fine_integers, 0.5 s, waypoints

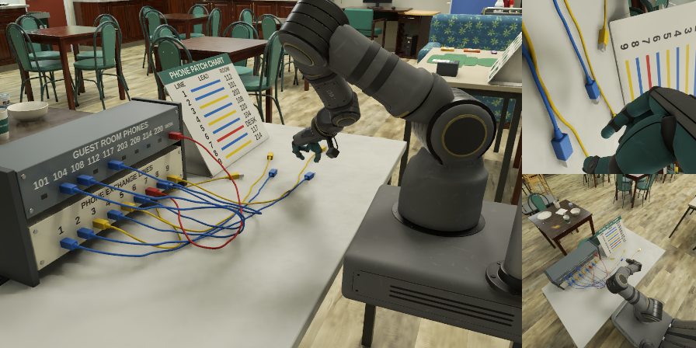R 385 -291 885, -1 -54 -84, 100 -3 1, 14, tips 13 21 105, 13 58 105, 5 37 62. Base. Camera 48 768 1312, 37 -84 -39, -91 -40 0
38488,-29109,88519,19280,18623,-5648,1395,1291,2092,10467,1276,5821,10517,537,3673,6203,0,0,0

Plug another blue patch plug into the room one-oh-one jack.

38908,-30134,83456,19112,18842,-5612,1387,1319,2075,10485,1232,5857,10506,528,3634,6158,1,0,-1
